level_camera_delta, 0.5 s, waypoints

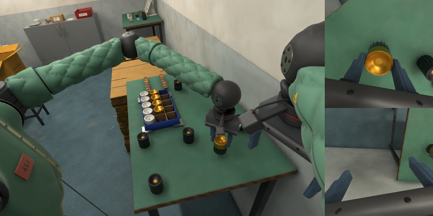R 183 320 213, 0 100 0, -44 0 90, 110. L 157 543 475, 1 100 1, -83 0 56, 49. Base. Camera 638, -7 61 79, 99 12 0

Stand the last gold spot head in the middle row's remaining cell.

R500500501500500500500 L419460575499501500490 B500499500
